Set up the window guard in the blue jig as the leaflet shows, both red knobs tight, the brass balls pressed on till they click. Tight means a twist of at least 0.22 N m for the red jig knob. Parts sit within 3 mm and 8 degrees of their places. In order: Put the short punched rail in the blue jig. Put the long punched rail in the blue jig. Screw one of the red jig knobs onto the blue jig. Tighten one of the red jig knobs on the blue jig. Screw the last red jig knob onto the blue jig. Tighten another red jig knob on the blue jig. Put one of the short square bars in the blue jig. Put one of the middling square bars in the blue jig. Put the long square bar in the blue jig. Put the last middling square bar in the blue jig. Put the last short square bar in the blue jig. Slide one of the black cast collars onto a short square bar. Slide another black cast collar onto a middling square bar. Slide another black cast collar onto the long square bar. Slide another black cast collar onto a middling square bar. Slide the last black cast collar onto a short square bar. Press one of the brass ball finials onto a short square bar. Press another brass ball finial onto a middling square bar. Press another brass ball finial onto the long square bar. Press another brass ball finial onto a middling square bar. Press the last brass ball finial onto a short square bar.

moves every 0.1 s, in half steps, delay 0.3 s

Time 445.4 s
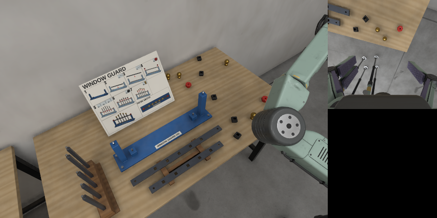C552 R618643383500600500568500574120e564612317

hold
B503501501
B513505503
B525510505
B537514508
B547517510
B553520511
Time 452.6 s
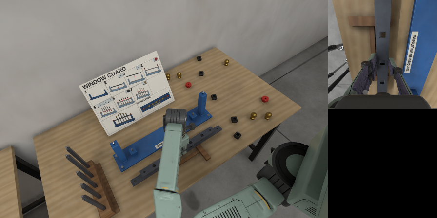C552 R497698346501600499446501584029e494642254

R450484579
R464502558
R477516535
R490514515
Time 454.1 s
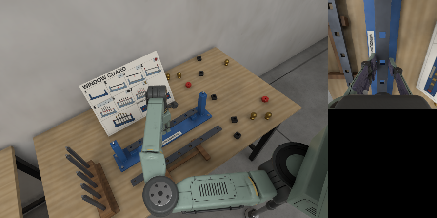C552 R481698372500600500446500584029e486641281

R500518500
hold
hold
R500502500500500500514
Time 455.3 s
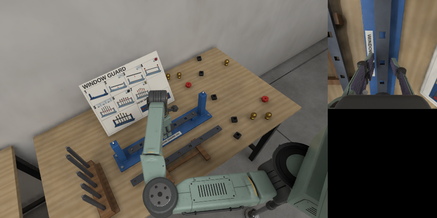C552 R481704372500600500446500584043e486643281

R536466442
R545478428e517498430
R548486423
R548492425
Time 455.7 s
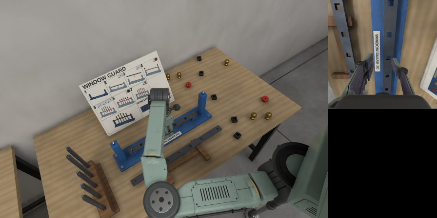C552 R485696367500600500446500584048e487640278

R544498429
R533510447
R520518468
R509514486
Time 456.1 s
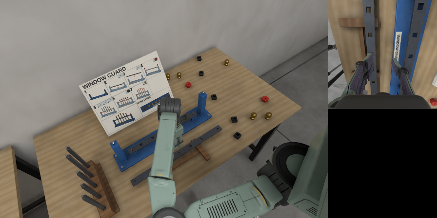C552 R496693349499600501446499584048e493639258

hold
hold
R500500500
R500506500
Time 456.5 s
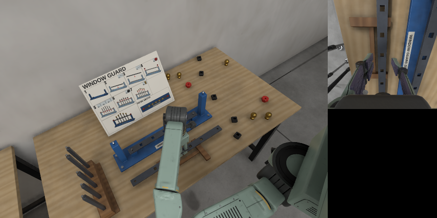C552 R499696344500600500446500584048e494641254

R500536500
R500564500
R500562500
R500542500
R500522500
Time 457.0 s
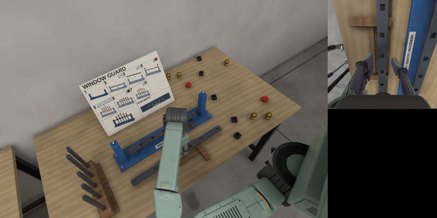C552 R499699344500600500446500584048e494642254

hold
hold
R500498500500500500460
R500500500500500500460
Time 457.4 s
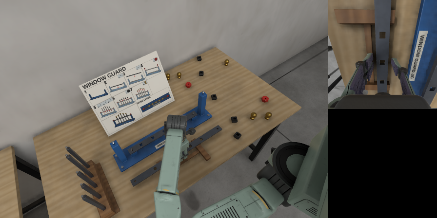C552 R499709344500600500446500584048e494647254

R500500500500500500460
R500500500500500500460
R500500500500500500464
R500500500
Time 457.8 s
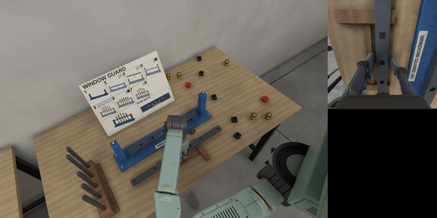C552 R499709344500600500446500584040e494647254

hold
hold
hold
hold
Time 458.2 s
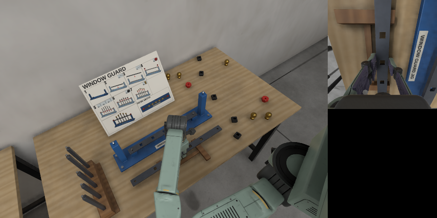C552 R499709344500600500446500584030e494647254

R497474503
R495444507
R488418519
R482402530
R476398539
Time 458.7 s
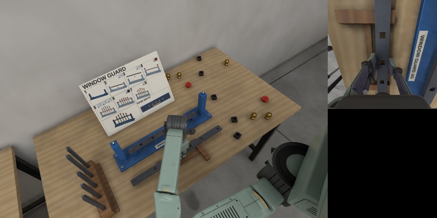C552 R498708345501600500446500584029e494646254

R474404540
R471404543
R473408541
R471410546
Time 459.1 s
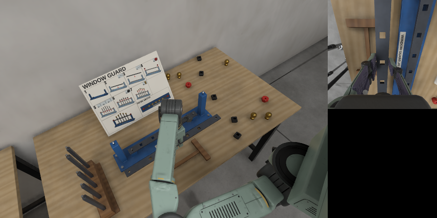C552 R495689350501600500446501584029e492636260

R470416550
R464426558
R464446558
R473484541
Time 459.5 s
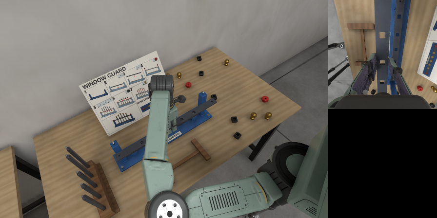C552 R488667361501600500446501584029e490624274

R486520521
R494522505
hold
R501494499
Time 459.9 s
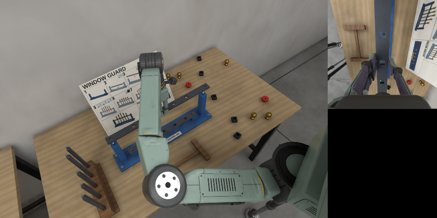C552 R481660371500600500446501584029e489622284

hold
hold
hold
hold
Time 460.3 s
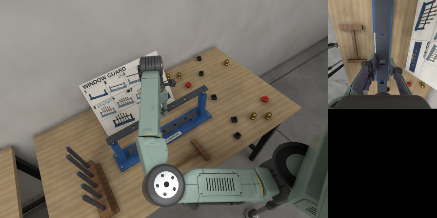C552 R481663372500600500446500584029e489623284

R501494499
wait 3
R500502500
R500510500
R501514499
R501512499
R501514499
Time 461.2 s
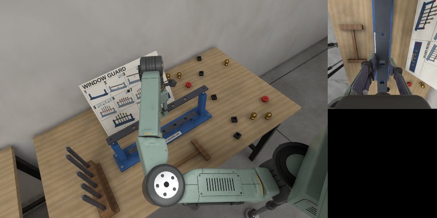C552 R481663372500600500446500584029e489623284

R500516500
R500514500
R500510500
R501504499
